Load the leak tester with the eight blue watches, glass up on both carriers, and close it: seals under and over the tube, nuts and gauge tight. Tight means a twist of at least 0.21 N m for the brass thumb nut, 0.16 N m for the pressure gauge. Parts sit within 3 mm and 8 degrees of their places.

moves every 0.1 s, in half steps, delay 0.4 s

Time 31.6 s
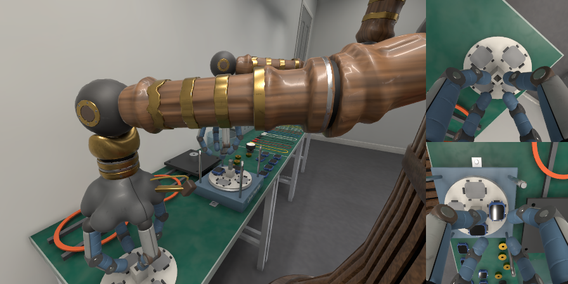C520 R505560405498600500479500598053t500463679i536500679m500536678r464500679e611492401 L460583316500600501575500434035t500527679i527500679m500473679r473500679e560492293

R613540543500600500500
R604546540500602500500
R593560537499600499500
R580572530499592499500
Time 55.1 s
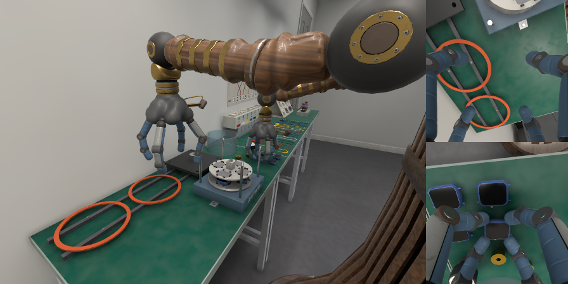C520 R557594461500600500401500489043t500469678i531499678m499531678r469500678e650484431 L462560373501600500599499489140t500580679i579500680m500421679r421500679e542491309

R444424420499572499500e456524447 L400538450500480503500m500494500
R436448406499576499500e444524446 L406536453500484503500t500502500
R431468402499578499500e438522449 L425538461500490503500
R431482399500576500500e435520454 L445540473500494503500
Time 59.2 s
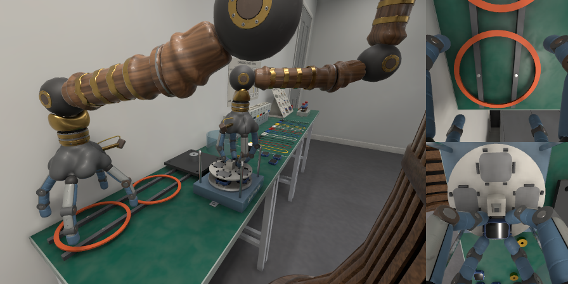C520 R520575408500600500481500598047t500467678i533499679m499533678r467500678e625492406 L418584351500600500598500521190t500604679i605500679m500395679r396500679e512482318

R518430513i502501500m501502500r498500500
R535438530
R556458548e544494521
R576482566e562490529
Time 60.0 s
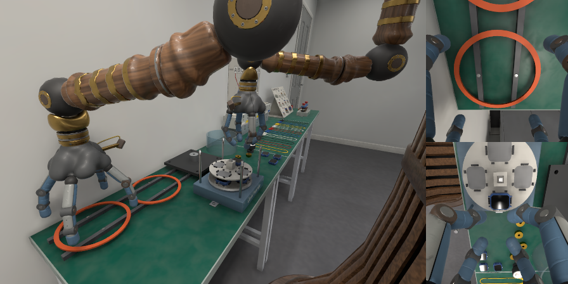C520 R530557416499600500481500598053t500464678i536500679m500536678r464500678e637490411 L418584351500600500598500521190t500604679i605500679m500395679r396500679e512482318

R586542575e559478512
R582550571e549480510
R575558564501502499500e540484509
R556564548e521490504
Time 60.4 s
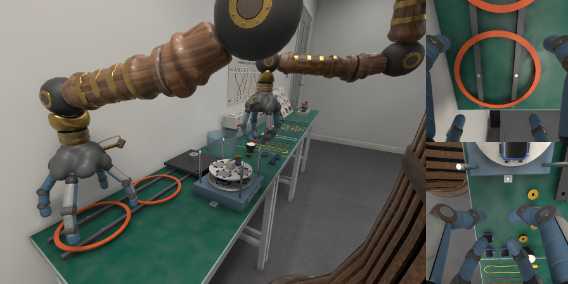C520 R550563434499600500482500598053t500464678i536500679m500536678r464500678e655486415 L418583351500600500598500521190t500604679i605500679m500395679r396500679e512482318

R537564529e504496501
R518548513e497502500
R506528503
R501512499
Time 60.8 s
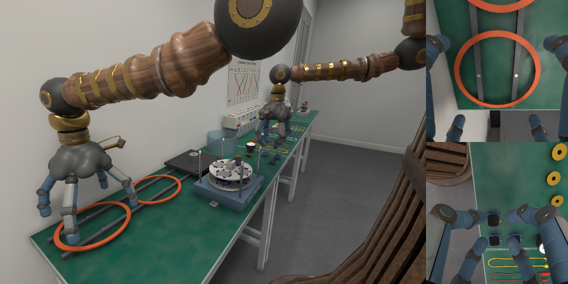C520 R567576449500600500483500598053t500464678i536500679m500536678r464500678e663482417 L418583351500600500598500521190t500604679i605500679m500395679r396500679e512482318

hold
hold
hold
hold
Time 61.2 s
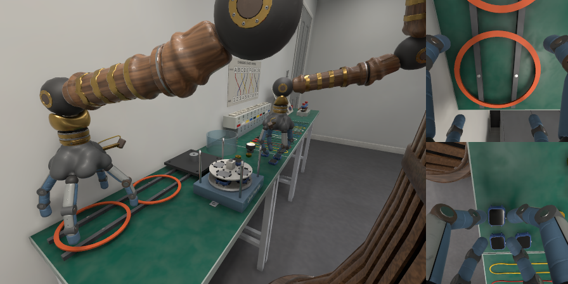C520 R570585452500600500483500598053t500464678i536500679m500536678r464500678e663483417 L418583351500600500598500521190t500604679i605500679m500395679r396500679e512482318

hold
hold
R500498497
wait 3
R501514499
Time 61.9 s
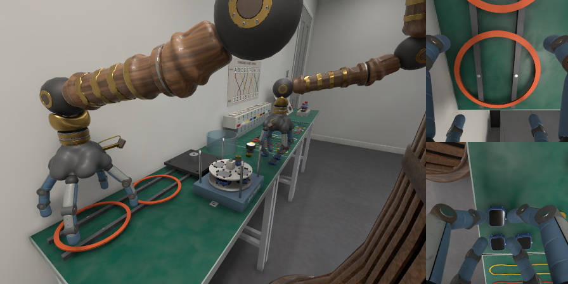C520 R570585452500600500483500598053t500464678i536500679m500536678r464500678e663483417 L418583351500600500598500521190t500604679i605500679m500395679r396500679e512482318

R501530499
R501538499
R503540500499502501500
R504532499
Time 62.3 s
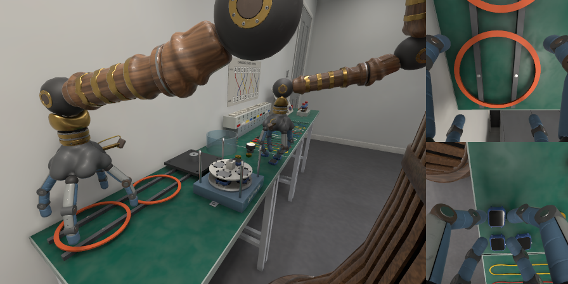C520 R570586452500600500483500598053t500464678i536500679m500536678r464500678e663483417 L418583351500600500598500521190t500604679i605500679m500395679r396500679e512482318

R501518499t500502500i498500500m500498500r502500500
R501512499t500507500i492500500m500492500r508500500
R501510499t500511500i489500500m500489500r511500500
Rt500501500i497501499m500498499r503501499
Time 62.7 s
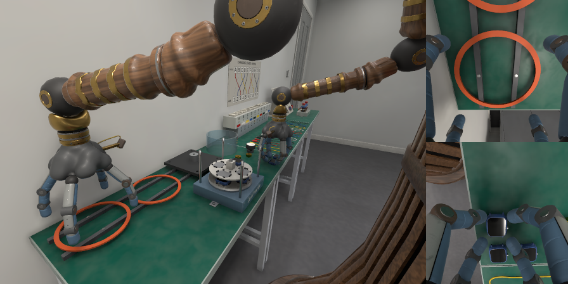C520 R570595452500600499483501599053t500464678i536500679m500536678r464500678e659484416 L418583351500600500598500521190t500604679i605500679m500395679r396500679e512482318

Rt500502498i494500497m499494497r507501497
Rt500505496i490500494m499488494r511500494
Rt500506497i489500495r512500495
Rt500506497
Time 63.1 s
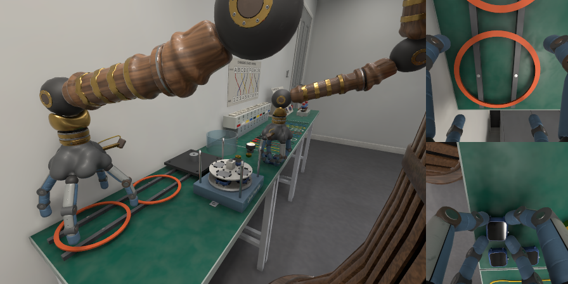C520 R570596452500600500483500599045t500469679i532500680m501533680r467499680e659484416 L418583351500600500598500521190t500604679i605500679m500395679r396500679e512482318

Rm500489495
hold
Ri490499496
hold
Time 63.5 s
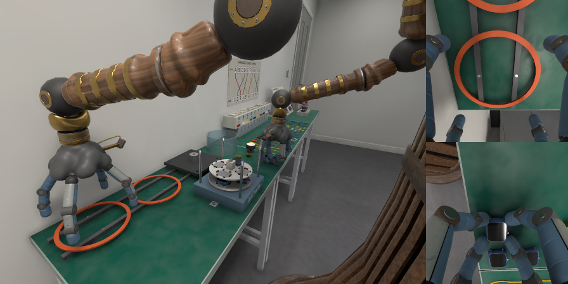C520 R570596452500600500483500599043t500469678i531500678m500532678r467499678e658485416 L418583351500600500598500521190t500604679i605500679m500395679r396500679e512482318

R501502496
R501488496e506496509
R499466496
R485436487
R468420473500498500500
R444422457e476508498
R423430442e452518497
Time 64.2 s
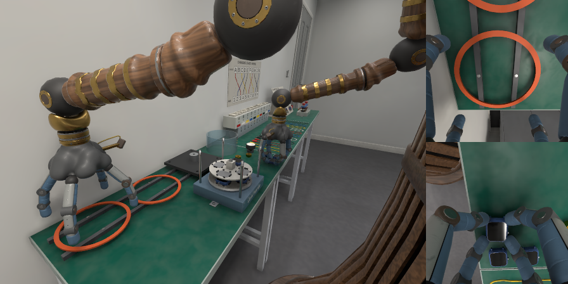C520 R569593452500600500483500599043t500469678i531500678m501532678r468499678e660484417 L418583351500600500598500521190t500604679i605500679m500395679r396500679e512482318

R410436434e435524491
R408440433500498500500e427524485
R410442432e420522481
R411444433e414520478
